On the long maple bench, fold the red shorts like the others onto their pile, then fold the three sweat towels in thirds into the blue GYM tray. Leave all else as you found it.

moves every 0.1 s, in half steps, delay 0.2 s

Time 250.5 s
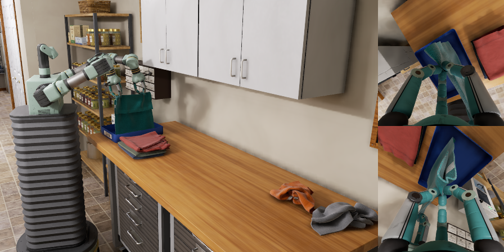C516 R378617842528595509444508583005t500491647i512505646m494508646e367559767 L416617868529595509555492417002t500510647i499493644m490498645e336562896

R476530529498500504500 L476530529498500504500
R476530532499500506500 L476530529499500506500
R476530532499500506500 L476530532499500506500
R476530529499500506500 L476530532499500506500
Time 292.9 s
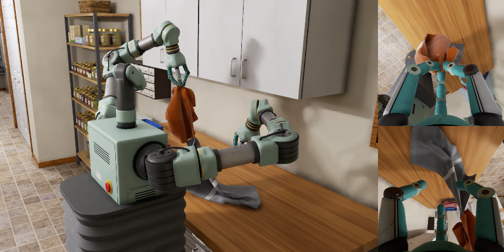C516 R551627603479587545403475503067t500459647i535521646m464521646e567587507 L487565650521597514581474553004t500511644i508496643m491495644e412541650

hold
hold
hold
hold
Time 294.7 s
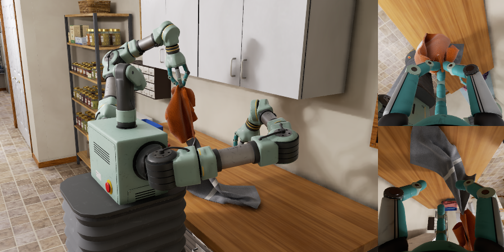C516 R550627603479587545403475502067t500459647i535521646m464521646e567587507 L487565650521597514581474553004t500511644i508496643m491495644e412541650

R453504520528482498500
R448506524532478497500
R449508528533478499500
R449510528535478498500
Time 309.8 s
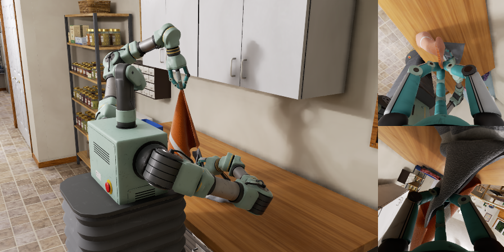C516 R512661640452541578415501447004t500491647i496507642m488505647e553641524 L487567650521597514581475553000t500511646i505498643m495496644e413542651

hold
hold
hold
hold
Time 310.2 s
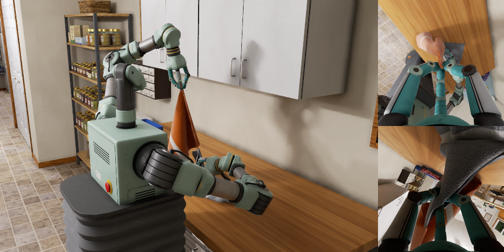C516 R512661640452541578415501447004t500491647i496507642m488505647e553641524 L487567650521597514581475553000t500511646i505498643m495496644e413542651

hold
hold
hold
hold
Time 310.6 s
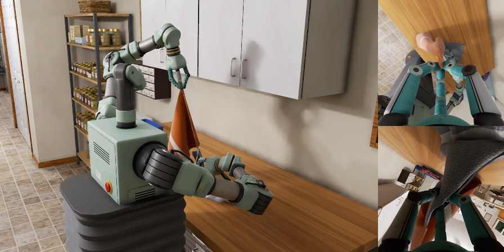C516 R512661640452541578415501447004t500491647i496507642m488505647e553641524 L487567650521597514581475553000t500511646i505498643m495496644e413542651

hold
hold
hold
hold
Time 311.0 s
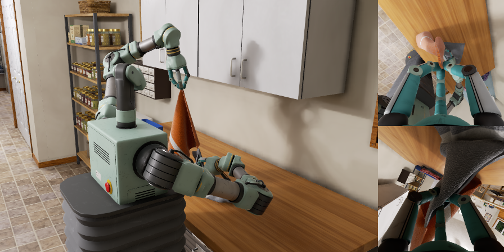C516 R512661640452541578415501447004t500491647i496507642m488505647e553641524 L487567650521597514581475553000t500511646i505498643m495496644e413542651

hold
hold
hold
hold
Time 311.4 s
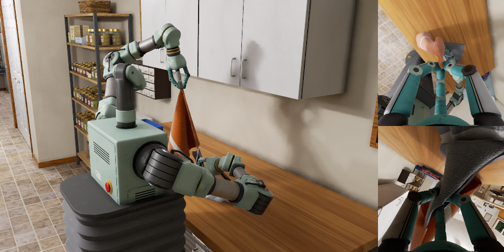C516 R512661640452541578415501447004t500491647i496507642m488505647e553641524 L487567650521597514581475553000t500511646i505498643m495496644e413542651

hold
hold
hold
hold
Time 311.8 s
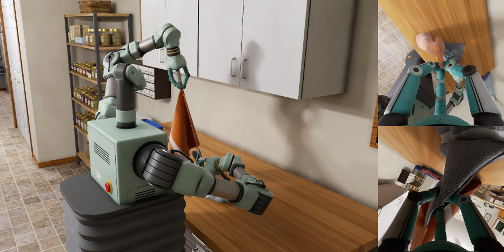C516 R512661640452541578415501447004t500491647i496507642m488505647e553641524 L487567650521597514581475553000t500511646i505498643m495496644e413542651

hold
hold
hold
hold
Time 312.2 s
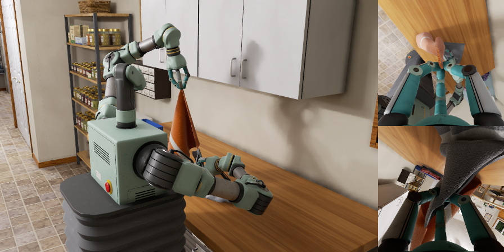C516 R512661640452541578415501447004t500491647i496507642m488505647e553641524 L487567650521597514581475553000t500511646i505498643m495496644e413542651

hold
hold
hold
hold
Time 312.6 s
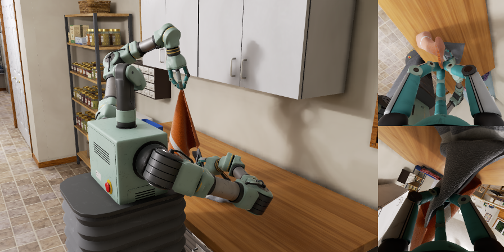C516 R512661640452541578415501447004t500491647i496507642m488505647e553641524 L487567650521597514581475553000t500511646i505498643m495496644e413542651

hold
hold
hold
hold
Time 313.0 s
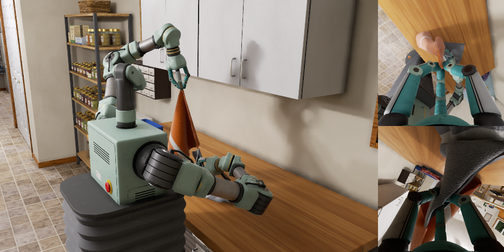C516 R512661640452541578415501447004t500491647i496507642m488505647e553641524 L487567650521597514581475553000t500511646i505498643m495496644e413542651

hold
hold
hold
hold
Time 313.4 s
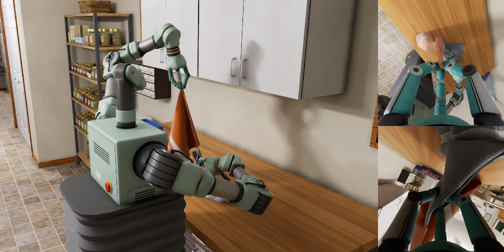C516 R512661640452541578415501447004t500491647i496507642m488505647e553641524 L487567650521597514581475553000t500511646i505498643m495496644e413542651

hold
hold
hold
hold
